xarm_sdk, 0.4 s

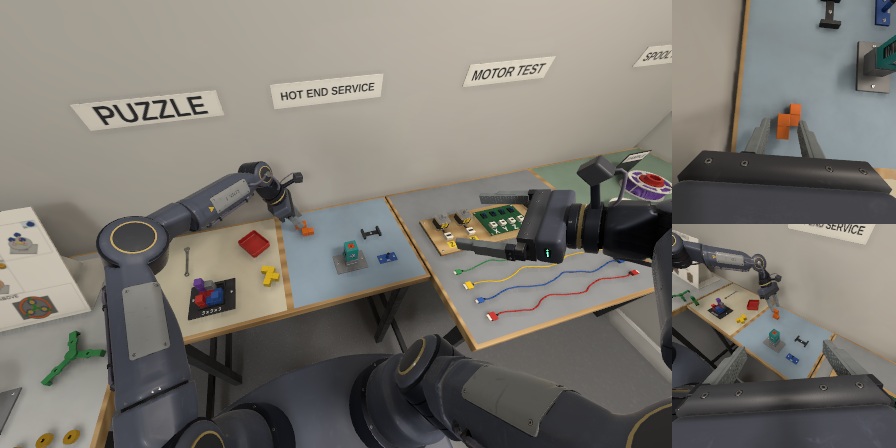R 258 -342 345, 71 47 -52, 61 -79 12, 110. L 606 -49 60, -1 -42 -91, -100 1 0, 39. Base. Camera 47 -22 670, 63 -18 -76, -27 -96 0
right.set_servo_cartesian([258.4, -341.7, 344.7, 167.2, -57.5, 48.5])
right.set_gripper_position(850)
left.set_servo_cartesian([606.0, -48.7, 60.5, 179.8, -24.7, -90.5])
left.set_gripper_position(303)
base.move(0.0, 0.0, 0.0)

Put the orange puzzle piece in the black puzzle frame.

right.set_servo_cartesian([258.6, -341.7, 344.6, 167.1, -57.5, 48.6])
left.set_servo_cartesian([605.2, -59.6, 37.8, 179.8, -24.7, -90.0])
base.move(0.0, 0.1, 0.0)
